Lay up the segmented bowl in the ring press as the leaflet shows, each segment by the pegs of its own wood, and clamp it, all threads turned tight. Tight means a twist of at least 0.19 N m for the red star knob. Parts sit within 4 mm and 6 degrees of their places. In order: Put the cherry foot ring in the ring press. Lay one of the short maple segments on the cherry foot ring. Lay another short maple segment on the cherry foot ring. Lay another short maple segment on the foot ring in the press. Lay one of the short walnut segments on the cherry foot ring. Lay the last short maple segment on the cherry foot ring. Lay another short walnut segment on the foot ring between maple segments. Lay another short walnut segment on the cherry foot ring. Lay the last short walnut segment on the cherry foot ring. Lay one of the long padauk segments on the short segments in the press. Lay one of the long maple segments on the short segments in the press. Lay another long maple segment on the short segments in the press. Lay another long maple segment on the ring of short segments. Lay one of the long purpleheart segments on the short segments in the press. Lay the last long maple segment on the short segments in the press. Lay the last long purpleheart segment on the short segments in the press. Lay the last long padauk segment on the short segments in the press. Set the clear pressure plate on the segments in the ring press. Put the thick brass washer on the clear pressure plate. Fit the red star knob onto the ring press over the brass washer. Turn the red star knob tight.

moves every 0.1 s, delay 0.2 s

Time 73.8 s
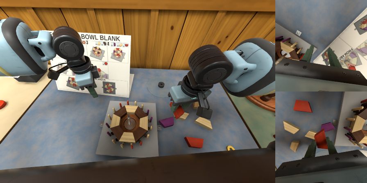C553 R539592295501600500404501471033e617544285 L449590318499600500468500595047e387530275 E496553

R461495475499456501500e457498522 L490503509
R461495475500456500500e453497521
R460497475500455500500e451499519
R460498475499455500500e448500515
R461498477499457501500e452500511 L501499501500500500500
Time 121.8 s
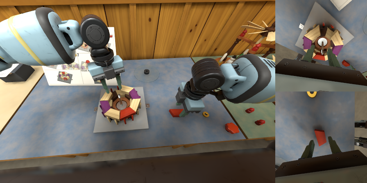C553 R549604301500600501501501400047e623550279 L471583314506599489589499545043e399532284 E496553

L438514489504500503500e456508461
L439514489504501503500e461509459
L442515489503501502500e466507458
L447515490503500502500e471507459
L460512493503500502500
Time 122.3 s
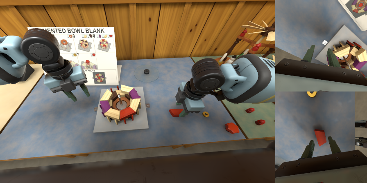C553 R549604301500600501501501400047e623550279 L436589307502600497590499544043e373535263 E496553

L473508495
L487503498
hold
hold
hold
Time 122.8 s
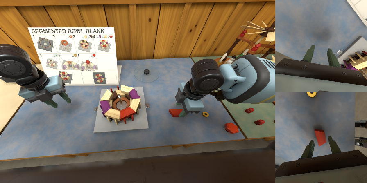C553 R549605302500600501501501400047e623551280 L417595304500600501590500544043e364539248 E496553

L500500500
R499505500
R499514500
R499518499
R499517499
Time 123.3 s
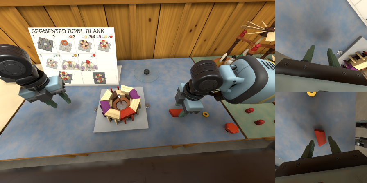C553 R548606302500600501501501400047e622551280 L417595304500600501590500544043e364539248 E496553

R500511500
R500505500
hold
hold
R500500500500500500460
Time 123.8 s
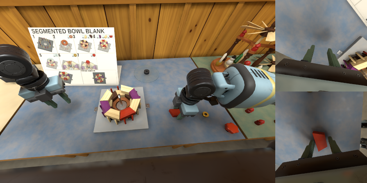C553 R548613301500600501501501400047e622554279 L417595304500600501590500544043e364539248 E496553

R500500500500500500460
R500500500500500500460
R500500500500500500490
R500500500500500500490
R500500501500500500490
hold
R500500500
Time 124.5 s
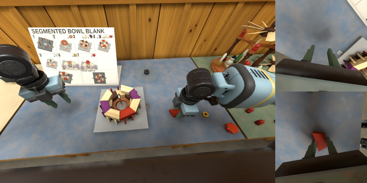C553 R548613301500600501501501400033e622554279 L417595304500600501590500544043e364539248 E496553

hold
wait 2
R499489500
R496477502500499500500e498487505
R482470506500497500500e484484517
R467469511500494500500
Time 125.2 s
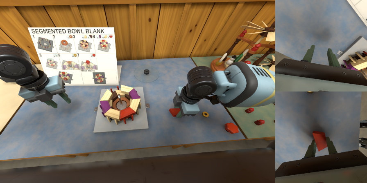C553 R548609302500600501501501400033e622554279 L417595304500600500590500544043e364539248 E496553

R454472516500492500500
R447477518500491500500
R444481519500490500500
R442484520500490500500e442489526
R442488520500490500500e443489520
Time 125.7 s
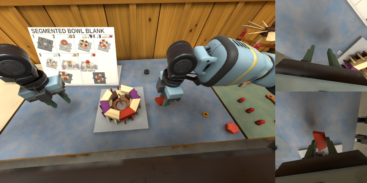C553 R526594309500600501515501401033e604547293 L417595303500600500590500544043e364539248 E496553

R442491520501490500500e442492515
R441494520501490501500e441495510
R441497520501490501500e441496505
R444500520501491501500e440497501 L500500500501500500500
R449504518501491500500e446499496
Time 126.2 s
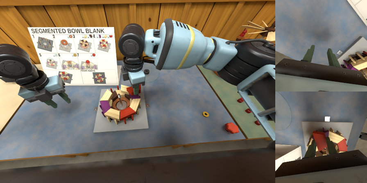C553 R493589319500600500533500406033e572542304 L417595304500600501590500544043e364539248 E496553

R462506514501493500500
R475505510501496501500
R489504506501498501500
R497502502
hold
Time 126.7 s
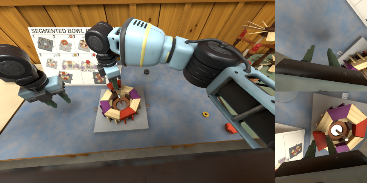C553 R472591327500600500545500411033e546542302 L417595303500600501590500544043e364539248 E496553

hold
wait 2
R500503500499500500500
R499506500
R499508500499500500500
R500507499
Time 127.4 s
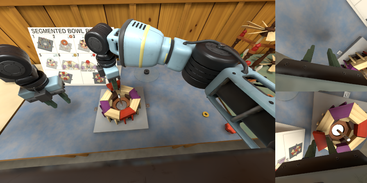C553 R472592327500600500545500411033e545542302 L417595303500600501590500544043e363539248 E496553

R502505497
R503502495
R502502496
R501503498
R500507500
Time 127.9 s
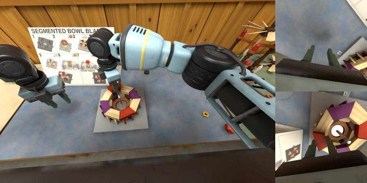C553 R472595325500600500545500411033e545544302 L417595303500600501590500544043e363539248 E496553

R500510500
R500509500
R500505500
R500502500
hold
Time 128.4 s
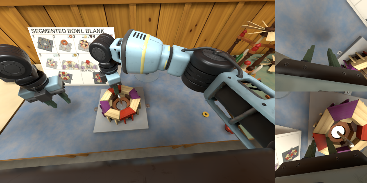C553 R472598325500600499545500411033e546546302 L417595303500600501590500544043e363539248 E496553

hold
R500500500500500500510
hold
hold
hold
hold
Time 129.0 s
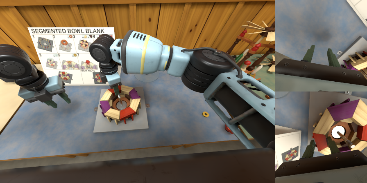C553 R472599325500600500545500411043e546547302 L417595303500600501590500544043e363539248 E496553

hold
R500489500
R501480501500499500500
R507482508501497499500
R515492517501494498506
R526501530502489497500e510494503
R535507540503484496500e515496503
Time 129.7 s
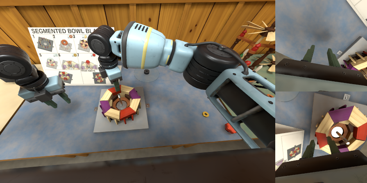C553 R475592328501600500548500412043e546544302 L417595303500600501590500544043e364539248 E496553

R540510546503482496500e514500503
R542513548504481496500e514502503
R543515550505480495500
R542514549505481496500
R539513547505482497500
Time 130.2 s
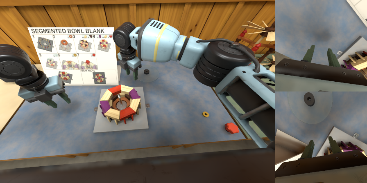C553 R495597351507599507573500432049e554542303 L417595303500600501590500544043e363539248 E496553

R536513543505483497500
R528511533504487497500
R519507523503491498500
R508503512502495500500
hold
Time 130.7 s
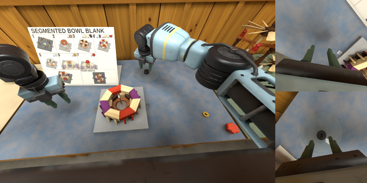C553 R513604373509598517590499456049e557546303 L417595303500600501590500544043e363539248 E496553

hold
hold
hold
hold
R500509499
R500518498
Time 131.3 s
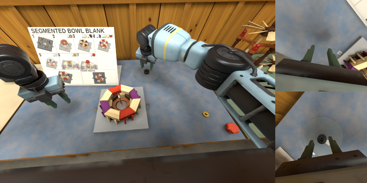C553 R515604375509598518591500458049e557546303 L417595303500600501590500544043e363539248 E496553

R500519498
R500514499
R500508499
hold
hold
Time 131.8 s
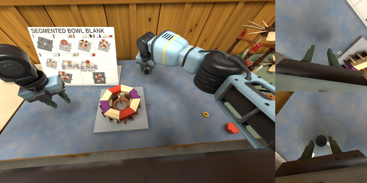C553 R515612374509598518591500458049e557550303 L417595303500600501590500544043e363539248 E496553

R500500500500500500460
R500500500500500500460
R500500500500500500460
R500500500500500500464
hold
hold
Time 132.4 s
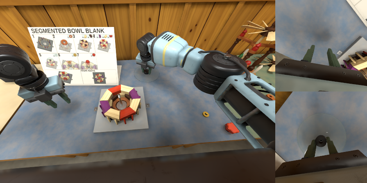C553 R515612374509598518591500458035e557551303 L417595303500600501590500544043e364539248 E496553

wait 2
R500491500
R498482497e503487502
R493475487
R488471476
R482468465499500500500 L500500500
R477465458
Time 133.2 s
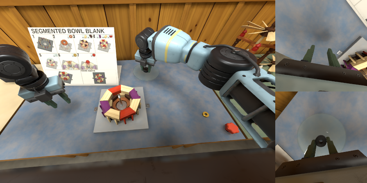C553 R513605370509598518591500458035e559547304 L417595303500600501590500544043e364539248 E496553

R474466453e506480500
R474468451e503480499
R474471450e498484499
R472473449e491486499
R471478447e485487499
